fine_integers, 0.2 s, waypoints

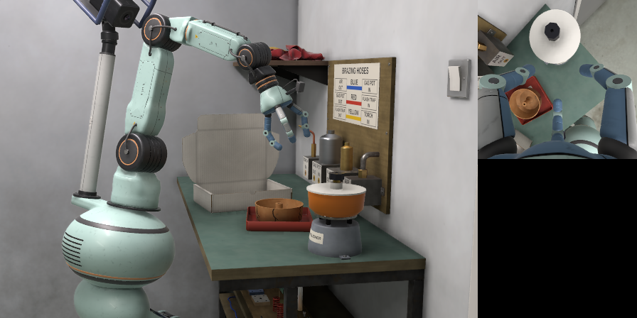R 158 -451 297, 19 -42 -89, -93 21 -29, 79, tips 0 -47 146, 41 24 146, -41 24 146. Base. Camera -1019 -1563 477, 66 74 -15, 75 -66 0
15763,-45120,29677,17829,-23527,6979,7881,0,-4732,14599,4096,2365,14622,-4097,2426,14611,0,0,0

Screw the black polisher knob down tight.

15535,-44652,29886,17791,-23521,7239,7905,0,-4752,14600,4123,2391,14625,-4131,2433,14614,-5,9,-1
